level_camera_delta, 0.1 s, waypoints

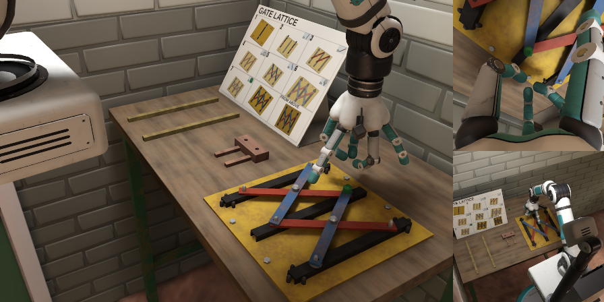R 244 442 690, 0 100 0, -32 0 95, 18, tips 0 -18 132, 104 -34 137, 10 13 132, -11 14 133, -99 -32 140. Base. Camera 512, 0 52 86, 100 0 0

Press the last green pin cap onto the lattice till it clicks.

R517499552500511500510t500495500i508497493m503505500r498505500l488496491 B500501500
